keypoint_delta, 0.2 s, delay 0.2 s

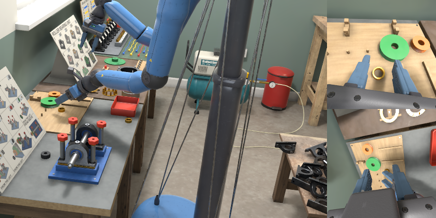R -289 575 1883, -28 96 2, 95 28 -11, 44. L -372 774 1731, -74 61 27, 34 0 94, 45. Base. Camera 832, 4 41 91, 100 -9 0

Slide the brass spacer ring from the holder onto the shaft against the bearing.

R500500500 L501520500501502500501502500 B500500500
